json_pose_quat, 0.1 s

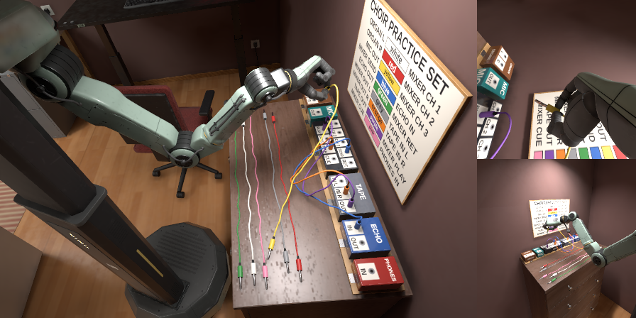R 433 -646 240, 24 -75 -62, 95 3 32, 0, tips 23 44 128, 24 69 131, 8 53 76, -13 51 68. Base. Camera -319 -712 797, 57 32 -76, 36 -92 -12
{"arm": {"position": [0.433, -0.646, 0.240], "rotation": [0.399, 0.672, 0.598, -0.179], "gripper": 0.000, "thumb": [0.023, 0.044, 0.128], "index": [0.024, 0.069, 0.131], "middle": [0.008, 0.053, 0.076], "ring": [-0.013, 0.051, 0.068]}, "base": [0.000, 0.000, 0.000]}

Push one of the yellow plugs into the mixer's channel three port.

{"arm": {"position": [0.426, -0.667, 0.238], "rotation": [0.428, 0.628, 0.612, -0.216], "thumb": [0.025, 0.062, 0.117], "index": [0.029, 0.049, 0.118], "middle": [0.008, 0.053, 0.077]}}
